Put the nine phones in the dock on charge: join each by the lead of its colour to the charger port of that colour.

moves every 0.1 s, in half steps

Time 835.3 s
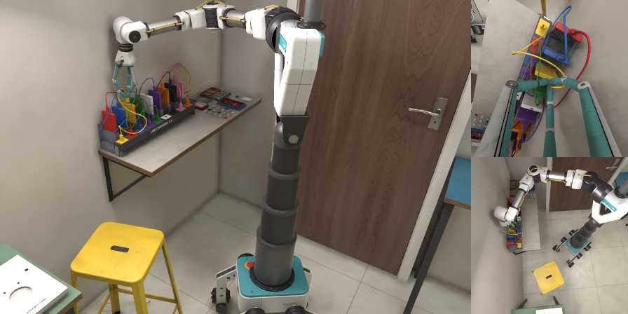C531 R387676662491599505419490558000t500494700i505503700m495505699e481594686

R504518500e498502498
R504522500e502500500
R506526500
R506528502
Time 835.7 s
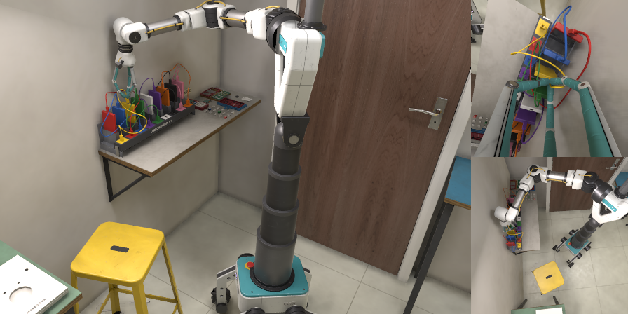C531 R387677662491599505419489557000t500494699i505504700m495505699e481593685

hold
hold
hold
R504512500
R502504500i482489492m515489493
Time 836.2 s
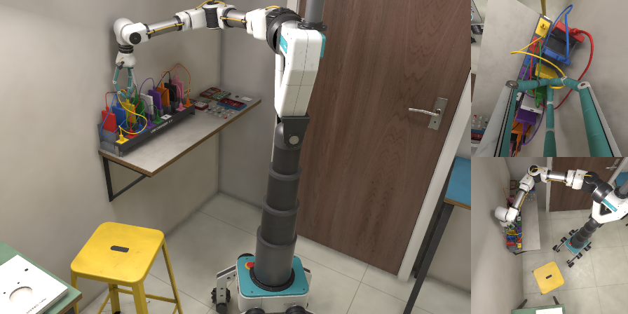C531 R388678662491599505419490557000t500494699i505503700m495505699e481593685

R502498500t500508496i488493494m509492495
R502492498t500498499i500500498m499498499
Rt500491500i508504499m492503500
R504492498t500490501i510506500m491504501
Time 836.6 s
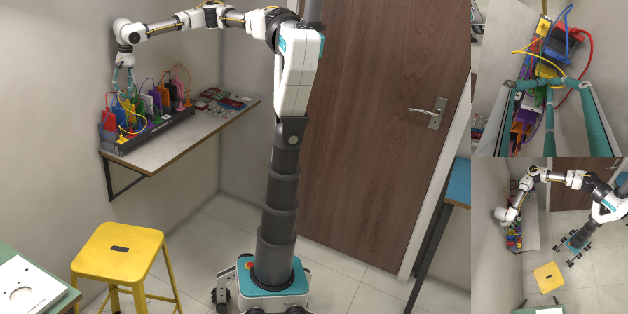C531 R387677662492600505419490557005t500490699i506503699m492505699e481593685

Rt500492501i509506501m492504501
Rt500497500i504502501m497501500
hold
Rt500501500m501500500
Ri499500500
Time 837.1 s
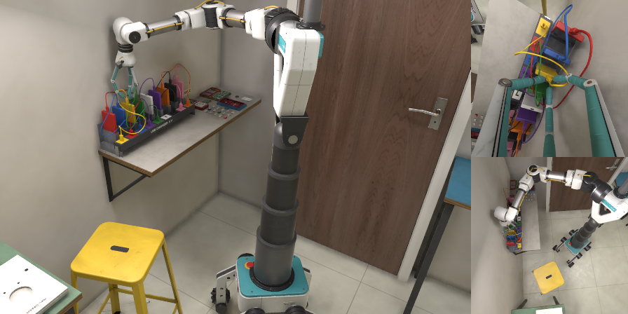C531 R388677662492600505419490558021t500483700i515508700m486508700e481593686

R502494496
R504478496
R506458494
R510440494
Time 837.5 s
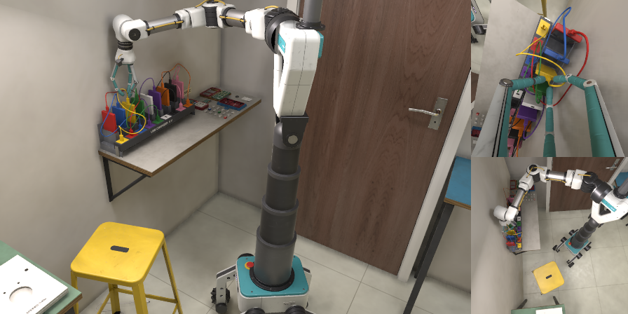C531 R388673662492600505419490557020t500484700i514508700m486508700e482592686

R514430492
R520416486
R526406481500498500500
R547410467502492498500
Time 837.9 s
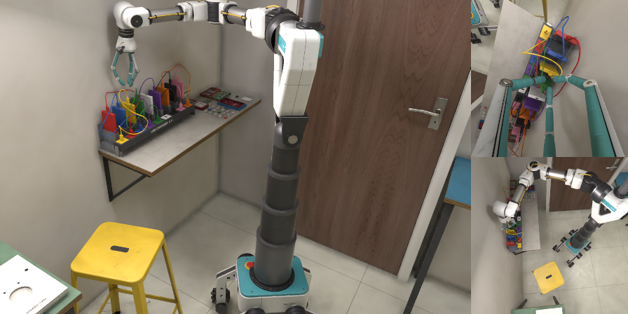C531 R391659660491599505418490557020t500484700i514508700m486509700e484588688

R567422454502484494500e520474516
R587454440504472488500e522480519
R600482432506464484500
R606504426506460482500
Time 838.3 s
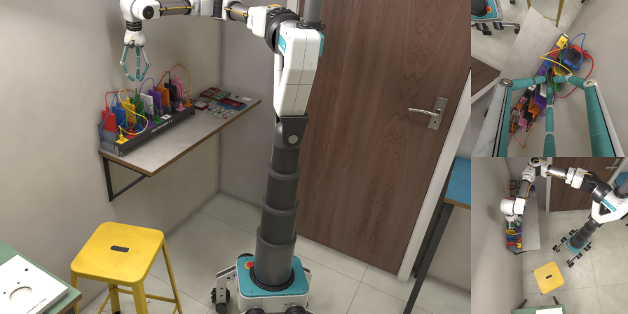C531 R405652650496600507410494543020t500484700i514508700m486509700e487585691

R608512427506458482500
R608518427506458482500
R608524429504456482500
R604536428504456482500
